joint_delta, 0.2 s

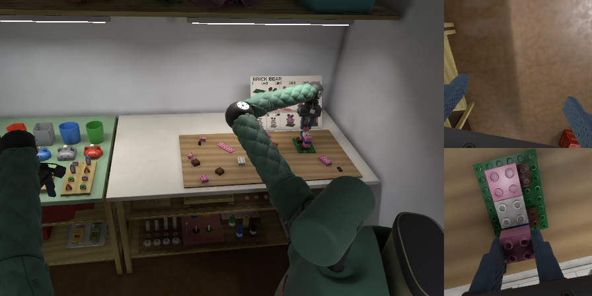R joints 109 49 81 83 -102 -86 -60, 68 -1069 111, 0 0 -100, 96 28 0, 31. L joints 113 15 -93 72 110 -99 57, 865 -52 326, 0 0 -100, 0 100 0, 110. Torso joints 453. Base. Camera 268 564 1071, 12 -81 -58, -98 -18 6

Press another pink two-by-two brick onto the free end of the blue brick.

R497500511503501510499469 L500500500500500500500500 B500500500
